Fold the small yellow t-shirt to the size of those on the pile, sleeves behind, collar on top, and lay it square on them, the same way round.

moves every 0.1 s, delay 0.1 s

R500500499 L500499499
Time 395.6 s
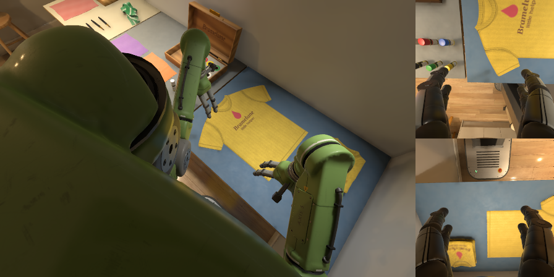C564 R557643278500600500428500569126t518426647i518574647m482574647r482426647e545608208 L492643360500600500572500431126t518574647i518426647m482426647r482574647e477606289 E544564

B503503503
B512510509
B523520517
B532529524
B539535530
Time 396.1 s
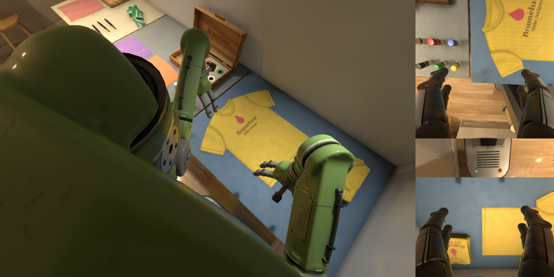C563 R557643280500600501428499569126t518426647i518574647m482574647r482426647e545609208 L492642362500600501572501431126t518574647i518426647m482426647r482574647e477606291 E544564

B542539532
B541538532
B537534529
R498498494 B530527524
B520518516
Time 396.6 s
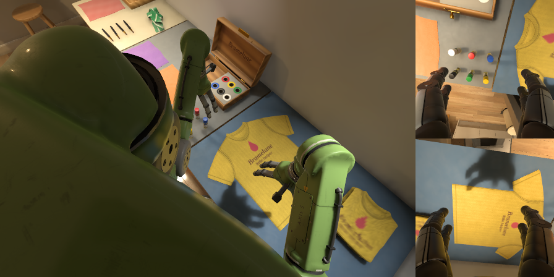C564 R557643277500600499428500569126t518426647i518574647m482574647r482426647e545608202 L492644359500600499572500431126t518574647i518426647m482426647r482574647e477606285 E544564

B509509508
hold
hold
hold
hold
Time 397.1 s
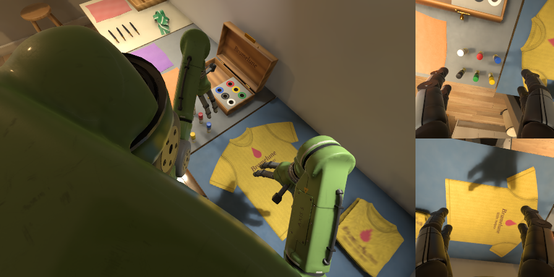C564 R557643278500600500428500569126t518426647i518574647m482574647r482426647e545608208 L492643360500600500572500431126t518574647i518426647m482426647r482574647e477606290 E544564

L500502503
hold
hold
hold
hold
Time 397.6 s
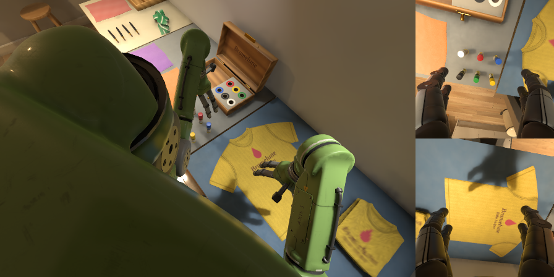C564 R557643278500600500428500569126t518426647i518574647m482574647r482426647e545608207 L492643360500600500572500431126t518574647i518426647m482426647r482574647e477606289 E544564

E495500
E475499
E443499
E409498
E383497
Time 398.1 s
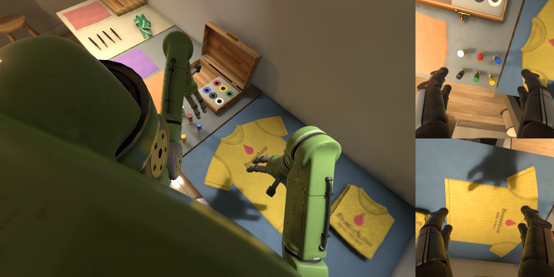C564 R550643286500600500419500558126t518426647i518574647m482574647r482426647e548608214 L474643358500600500581500442126t518574647i518426647m482426647r482574647e469606285 E536564

E372497
E376497
E397497
E430498
hold
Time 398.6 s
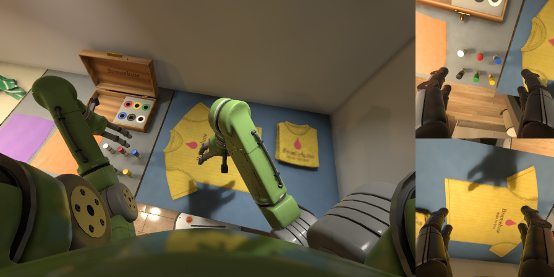C563 R510644305500600500400500499126t518426647i518574647m482574647r482426647e551609246 L406644317500600500600500501126t518574647i518426647m482426647r482574647e445606256 E499563

hold
hold
hold
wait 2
R501500500500501500500 L502500500500501500500t500499500i500501500m500501500r500499500
R506504505500506500500t500506500i500494500m500494500r500506500 L507504506500506500500t500494500i500506500m500506500r500494500
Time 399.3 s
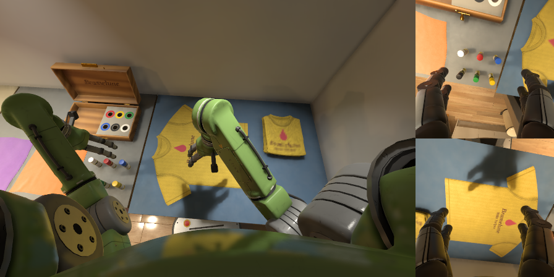C563 R504644305500600500400500490126t518426647i518574647m482574647r482426647e550609250 L399644309500600500600500510126t518574647i518426647m482426647r482574647e443606251 E494563

R511509511500512500500t500512500i500489500m500489500r500511500 L513508512500512500500t500488500i500512500m500512500r500488500
R512511514500515500500i500489500m500489500r500511500 L516510514500515500500t500489500i500512500m500512500r500488500
R512510514500516500500t500509499i500489499m500489499r500511499e498505503 L517510514500515500500t500491500i500511500m500511500r500489500e501513505
R513510513501515500500t500506500i500489500m500489500r500511500 L517510514501515500500t500494500i500511500m500511500r500489500
R513510512501515500500t500505500i500489500m500489500r500511500 L517510514501515500500t500495500i500511500m500511500r500489500
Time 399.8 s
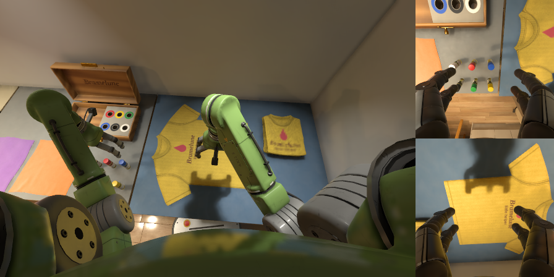C563 R509648312500600499401500515104t518440647i518559647m482559647r482441647e549611251 L406648316500600499599500486103t518560647i518441647m482441647r482559647e443610253 E494563

R512510512501515500500t500506500i500488500m500488500r500512500e499505502 L517509514500515500500t500495500i500511500m500511500r500489500e501504505
R512510513500515500500t500507500i500489500m500489500r500511500 L516510514500515500500t500493500i500511500m500511500r500489500e502501505
R512510513500515500500t500508500i500489500m500489500r500511500e499502503 L516510514501515500500t500492500i500511500m500511500r500489500e502501504
R512510513501515500500t500508500i500488500m500488500r500512500e500499501 L516510514501515499500t500492500i500511500m500511500r500489500e502503505
R513510513501515500500t500508500i500489500m500489500r500511500 L516510513501515499500t500491500i500511500m500511500r500489500
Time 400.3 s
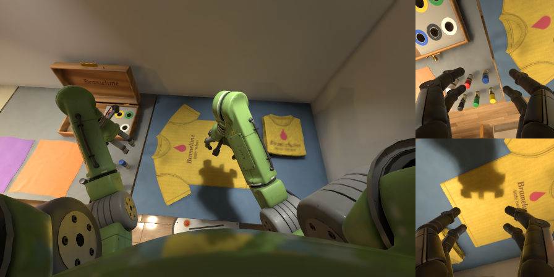C563 R516654319500600499409500542077t518450647i518543647m482543647r482457647e548614253 L415654324500600500591500458077t518550647i518457647m482457647r482543647e444613256 E494563

R513510513501515499500t500509500i500495500m500495500r500505500 L516510513500515500500t500491500i500505500m500505500r500495500
R512510513501514499500t500509500i500495500m500495500r500505500 L516509514500515500500t500491500i500505500m500505500r500495500
R512510513501514500500t500510500 L517510514501515500500t500490500
R512510513500515500500t500503500i500493499m500493499r500507499 L517510514501515500500t500497499i500508499m500508499r500492499
R512510513500515500500t500511498i500481496m500481496r500519496 L517510514501515500500t500489498i500519496m500519496r500481496
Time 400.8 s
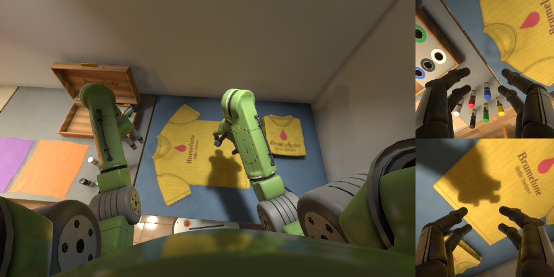C563 R523660327500600500425500566054t518464647i518534647m482534647r482467647e547617256 L424660332500600500574500433054t518536647i518466647m482466647r482534647e445616260 E494563

R512510513501515500500t500503500i500501500m500501500r500499500 L516510513500514500500t500499500i500501500m500501500r500499500
R512510513501515500500i500505501m500505501r500495501 L516510513500514500500t500498501i500495501m500495501r500505501
R512510513501515500500 L516510514501515499500t500502501
R512510513501515500500 L516510514501515499500
R512510513500515500500 L516509514501515500500i500498500m500498500r500502500
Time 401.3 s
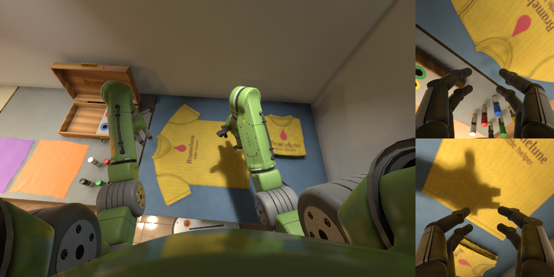C563 R529666335500600500447500585049t518467647i518532647m482532647r482468647e546622261 L433666340500600500553500415049t518533647i518468647m482468647r482532647e446619266 E494563

R512510513500515500500 L516509514501515500500
R513509513501515500500 L516510514500515500500
R512509513501515500500 L516510514500515500500
R512510513501515499500 L516510514501515500500
R512510513500515499500 L516510514501515500500
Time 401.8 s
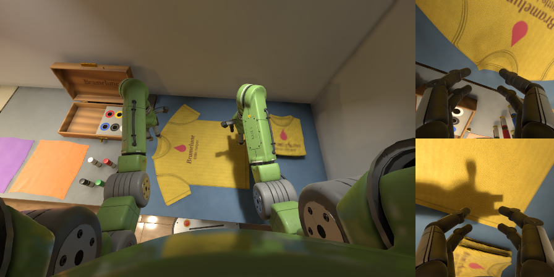C563 R536672343500600500474500597050t518467647i518533647m482533647r482467647e546625267 L442672349500600499526500403050t518533647i518467647m482467647r482533647e448621272 E494563

R512510513500515500500 L517510513501515499500
R512510512501514500500 L516509513501515499500
R512510512501514500500 L516509514500515500500
R511509512501514500500 L515509513500514500500
R507505507501509500500 L509505507501508500500
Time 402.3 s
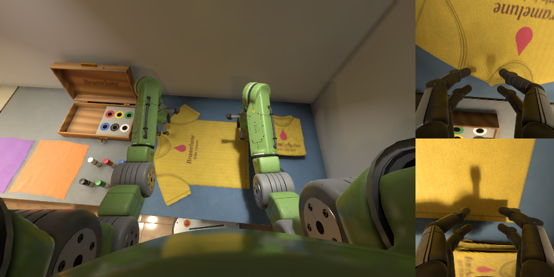C563 R542678350500600499502501600050t518467647i518533647m482533647r482467647e547627273 L451678357500600499497499400050t518533647i518467647m482467647r482533647e450621279 E494563

hold
L500499498
hold
hold
R500500500
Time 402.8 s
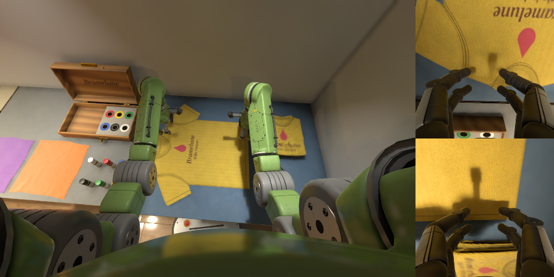C563 R543679351500600500507500600050t518467647i518533647m482533647r482467647e548628275 L452679358500600500493500400050t518533647i518467647m482467647r482533647e451621281 E494563

R500503500 L500502500
R500508499 L500508499
R499511498 L500511498
R499512498 L499512498
R500512498 L499512498
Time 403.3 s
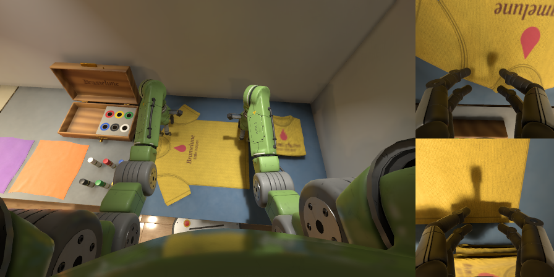C563 R543683351500600500507500600050t518467647i518533647m482533647r482467647e547629274 L452683358500600500493500400050t518533647i518467647m482467647r482533647e451622280 E494563

R500512499 L500512499
R500509499500500500500 L500510499500501500500
R500504499
hold
hold
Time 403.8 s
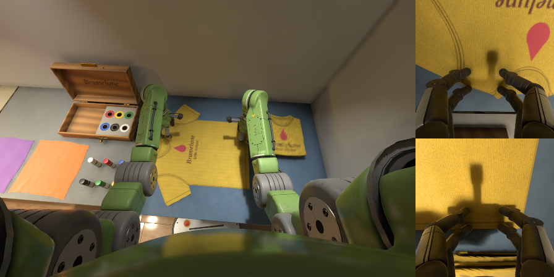C563 R543688351500600500507500600050t518467647i518533647m482533647r482467647e548630274 L452688358500600500492500400050t518533647i518467647m482467647r482533647e451623280 E494563

hold
hold
R500499499
L500499498
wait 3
L500500499
R500501499 L500501499
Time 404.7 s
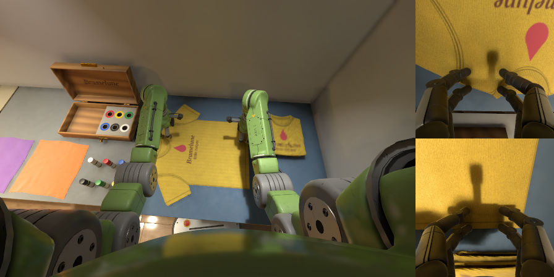C563 R543688351500600500507500600050t518467647i518533647m482533647r482467647e548630274 L452688357500600500492500400050t518533647i518467647m482467647r482533647e451624280 E494563

R500502499 L500502499
R500503499 L500503499
R500503499 L500503499
R500503499
L500501499
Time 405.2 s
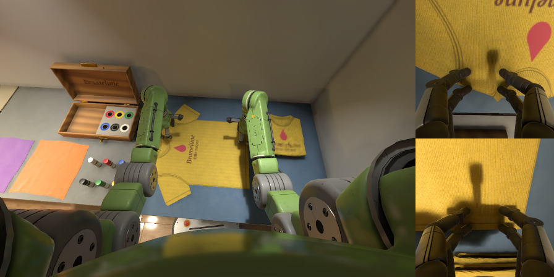C563 R543689351500600500507500600050t518467647i518533647m482533647r482467647e548630274 L452689357500600500492500400050t518533647i518467647m482467647r482533647e451624280 E494563

L500502500
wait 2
Ri500501500
Rm500501500
hold
Rr500501500
hold
Rt500502500i500497500m500497500r500503500 Lt500497500i500503500m500503500r500497500
Rt500508498i500489498m500489498r500511498 Lt500492498i500511498m500511498r500489498
Rt500513497i500481496m500481496r500519496 Lt500486497i500519496m500519496r500481496
Rt500514497i500481495m500481495r500521495 Lt500487497i500519495m500519495r500480495
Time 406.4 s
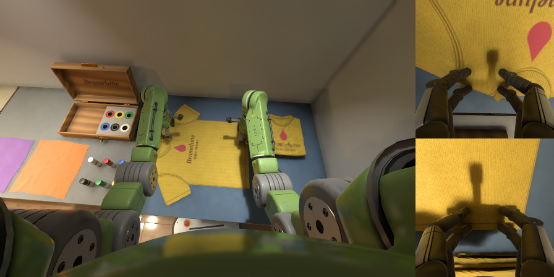C563 R543689351500600500507500600046t518469646i518530646m482531646r482468647e548631275 L452689358500600500492500400046t518531647i518469646m482470646r482532646e451624281 E494563

Rt500512498i500484496m500484496r500518496 Lt500489498i500515496m500514496r500484496
Rt500507499i500493499m500493499r500508498 L500500499i500506499m500506499r500493499
R500501498t500503501i500499502m500499502r500501502 L500500499t500498501i500500502m500500502r500500502
Ri500503503m500503503r500497503 L500501499i500497503m500497503r500503503
R500501499t500499502i500504503m500504503r500496503 Lt500501502i500497503m500496503r500504503
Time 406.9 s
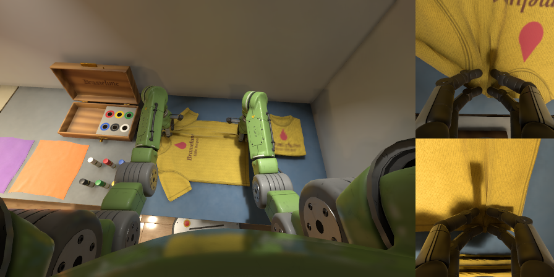C563 R543690351500600500507500600011t518485644i518511642m482511642r482489642e548631274 L452690357500600500492500400013t518516644i518487643m482488643r482512643e451624280 E494563

R500503500 Li500497502
L500502499
Rt500499501i500503501r500497501 L500503499m500498501
Rt500498501i500504501m500504501r500496501 Lt500502501i500497501m500497501r500503501
R500503499t500495502i500507502m500507502r500493502 Lt500505501i500494501m500494501r500507501
Rt500491502i500511502m500511502r500489502 Lt500509502i500490502m500490502r500510502
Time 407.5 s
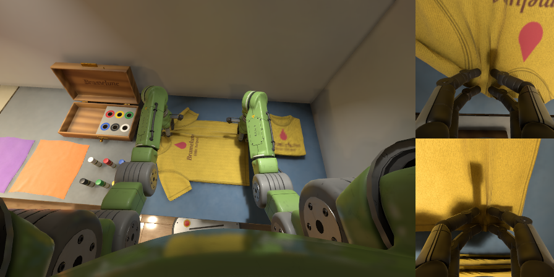C563 R543689352500600500507500600014t518484645i518514645m482513644r482486645e548631275 L452689358500600500492500400015t518516645i518485645m482485645r482515645e451624281 E494563

Rt500490502i500512502m500512502r500489502 Lt500509502i500489502m500489502r500511502
Rt500489502i500512502m500512502r500489502 Lt500509502i500489502m500489502r500510502
Rt500490501i500510501m500511501r500490501 Lt500508501i500490501m500490501r500510501
R500503497t500491501i500509501m500509501r500490501 Lt500508501m500491501r500509501
Rt500492501i500508501m500508501 L500503498t500507501i500493501m500492501r500509501
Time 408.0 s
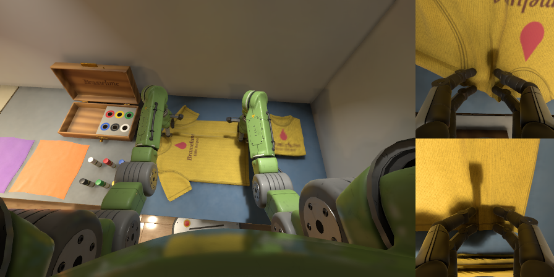C563 R543689352500600500507500600031t518477646i518524646m482524646r482477646e548631275 L452689358500600500492500400031t518523646i518476646m482476646r482523646e451624281 E494563

Rt500501500i500498500m500499500r500501500 Lt500499500i500502500m500502500r500499500
Rt500510498i500486497m500487497r500514497 Lt500490498i500512498m500513497r500488498
Rt500520494i500474491m500474491r500527491 Lt500482495i500523493m500524492r500477493
Rt500526490i500466485m500465485r500535485 L500502498t500478492i500529488m500530488r500471488
Rt500523490i500473487m500473487r500527487 Lt500483493i500524490m500523490r500476490
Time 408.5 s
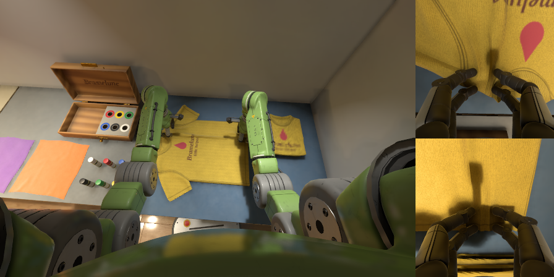C563 R543689351500600500507500600021t518479645i518516644m482517643r482484643e548631274 L452689358500600500492500400020t518518645i518482644m482484644r482517644e451624281 E494563

Rt500510497i500488496m500486495r500514495 L500500499t500494499i500508498m500509498r500490498
R500500499t500505500i500495500m500493499r500507499 L500501499t500498501i500502501m500503501r500496500
R500501499t500502501i500500502m500497501r500503501 Lt500500502i500498502m500500502r500499501
R500502499t500500501i500501502m500499501r500500501 L499502498t500501502i500497503m500499502r500500502
R500503499t500499502i500503503m500501502r500499502 Lt500502502i500497503m500498502r500501502
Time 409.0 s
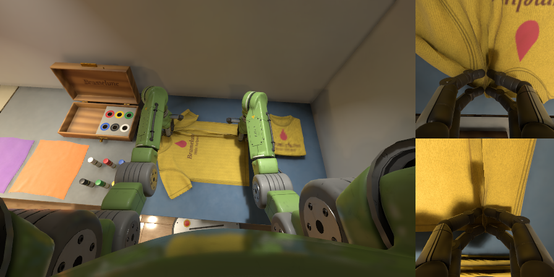C563 R543690351500600500507500600001t518490643i518507641m482509642r482492642e548631274 L452690358500600500492500400001t518510643i518493642m482492643r482509643e451624281 E494563

Rt500498502i500504503m500502502r500498502 L500503499i500497502m500498502r500502502
R500503499i500504502m500503502r500497502 L500504499i500497502m500498502r500503502
R500503499t500497502i500504502m500504502r500496502 Lt500503502m500497502
Rt500495502i500506502m500506502r500494502 Lt500505502i500494502m500494502r500506502
R500503499t500492502i500509502m500509502r500491502 Lt500508502i500491502m500491502r500509502
Rt500492502i500509502m500509502r500490502 L499504498t500509502i500491502m500490502r500510502
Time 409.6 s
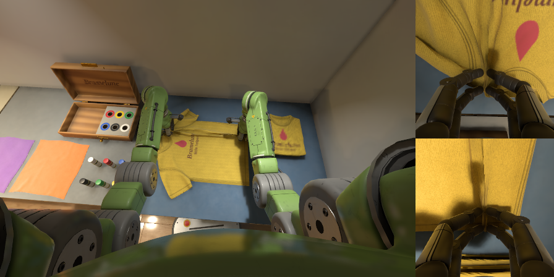C563 R543690352500600500507500600005t518489645i518510644m482510644r482490644e547631275 L452690358500600500492500400004t519510645i518490644m482491645r482509644e451624281 E494563

R500503498t500491502i500510502m500509502r500490502 L499503498t500509502i500491502m500490502r500511502
Rt500492502i500509502m500508502r500491502 Lt500509502i500491502m500491502r500510502
Rt500492502i500508502m500508502r500492502 L500504497t500508502i500492502m500492502r500509502
Rt500493502i500507502m500507502r500492502 L500504497t500507502i500492502r500508502
R500503498t500500501i500499500m500500501r500500501 L500503497t500500501i500501500m500502499r500500501
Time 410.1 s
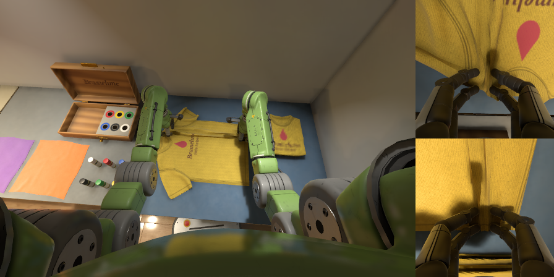C563 R543689352500600500507500600020t518482646i518518646m482518645r482482645e548631275 L452689358500600500492500400020t519518646i518482646m482482646r482518645e451624281 E494563

Rt500509497i500487496m500487496r500513496 Lt500491498i500512497m500513496r500488497
Rt500517493i500476490m500476490r500525490 Lt500484494i500523491m500523490r500478491
Rt500521491i500472487m500472486r500529486 L500503499t500481492i500526488m500526488r500474488
Rt500517492i500477488m500477488r500524488 Lt500483493i500522489m500522490r500478489
Rt500514494i500482491m500480490r500520490 Lt500488495i500515493m500517493r500483492
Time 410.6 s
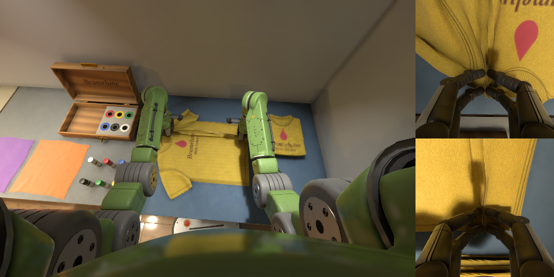C563 R543690351500600500507500600000t518490643i518506642m482508642r482492642e548631274 L452690358500600500492500400001t519510643i518493642m482492642r482509643e451624281 E494563

R500501499t500512496i500484493m500482492r500517492 Lt500490497i500513495m500514495r500485494
R500502499t500510496i500486494m500484493r500516493 L500502499t500492497i500510496m500511495r500488495
Rt500509497i500488495m500486495r500513495 Lt500495498i500507498m500507497r500491497
Rt500507498i500491497m500489496r500511496 Lt500497499i500504499m500504499r500494498
R500503499t500511496i500486494m500484493r500516493 L500503499t500494498i500508497m500509497r500490496
Ri500485493 Lt500493497i500509496m500510496r500488495
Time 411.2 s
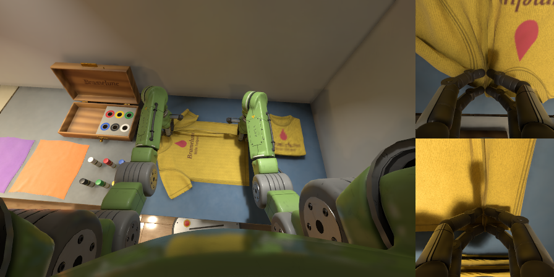C563 R543690351500600500507500600000t518490644i518507643m482508644r482492644e548631275 L452690358500600500492500400001t519510644i518493643m482493644r482509644e451624281 E494563

Rt500518490i500476486m500474485r500526485 Lt500486494i500518491m500519490r500480490
Rt500519490i500474485m500473484r500527484 Lt500482490i500524486m500525485r500474485
R500503499t500521489i500472483m500471482r500529482 Lt500479489i500527483m500528482r500470482
Rm500470482r500530482 Lt500478488i500528482m500529481r500469481
Rt500521488i500472482
hold
R500502499 Li500529482
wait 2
Rt500519490i500474485m500473484r500527484
Rt500510496i500487494m500485493r500515493 Lm500530481
R500503499t500497501i500504502m500503501r500497501
Rt500492502i500510503m500509503r500491503
R500502499t500491502i500512503m500511503r500489503
Rt500490503i500512503m500511503r500489503
Rt500492503i500510503m500510503r500490503
Rt500493502i500508502m500509502r500491502
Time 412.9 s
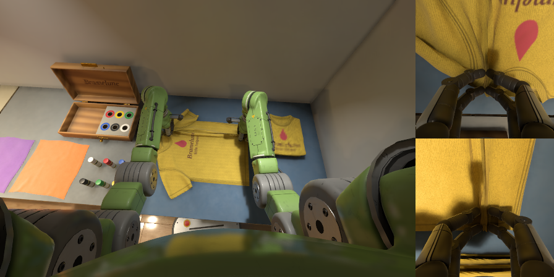C563 R543689352500600500507500600014t518485645i518515645m482514645r482486645e548631275 L452690358500600500492500400000t519509644i518494643m482493644r482508644e451624281 E494563

R500504498t500491502i500510502m500510502r500489502
Rm500510502
R500504498t500490501i500510501m500511501r500489501
R500504498i500509501r500490501
Rt500490501i500510501m500510501r500489501
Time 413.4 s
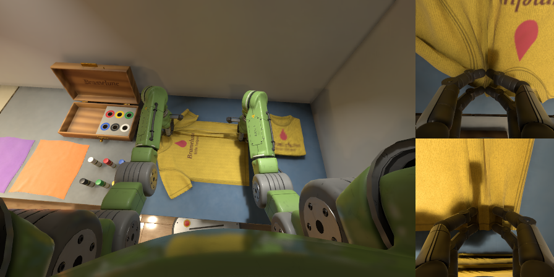C563 R543689352500600500507500600028t518478647i518522647m482522647r482478647e548631275 L452690358500600500492500400000t519509644i518494643m482493644r482508644e451624281 E494563

R500503498m500508501
Rt500492500i500509501m500509501r500490501
hold
Rt500493499i500509500m500509500r500492500
Rt500498500i500503500m500503500r500497500
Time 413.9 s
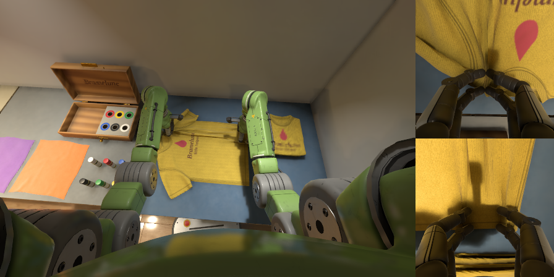C563 R543689352500600500507500600046t518468647i518530647m482529647r482470647e548631275 L452690358500600500492500400000t519509644i518494643m482493644r482508644e451624281 E494563

Rt500507499i500492499m500492499r500507499
R500502499t500516497i500480495m500481495r500519495
Rt500523493i500469489m500469489r500531489
R500502499t500520494i500472490m500472490r500528490
R500501499t500510498i500488497m500488497r500512497
